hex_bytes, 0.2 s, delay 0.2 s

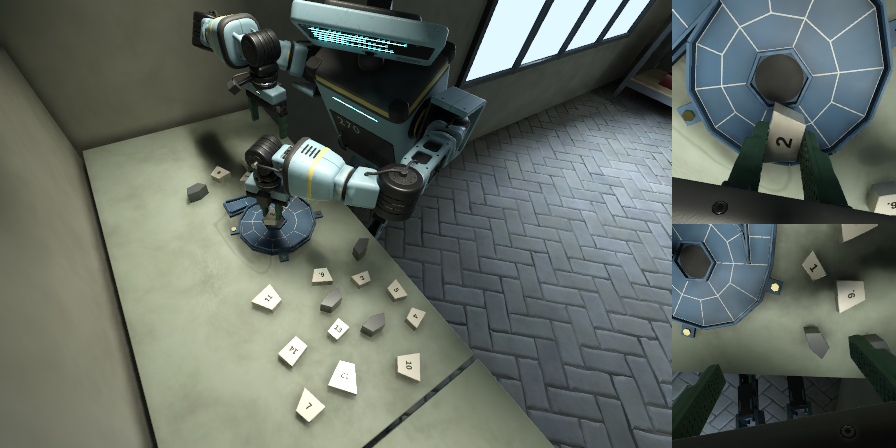R -151 538 786, 0 100 -1, -75 0 66, 110. L -125 678 571, 0 100 1, 96 1 -29, 28. Base. Camera 768, 6 78 63, 100 -8 0

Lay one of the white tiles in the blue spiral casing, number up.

80080080080080080000088469386D80B7F67C3FF0800800800
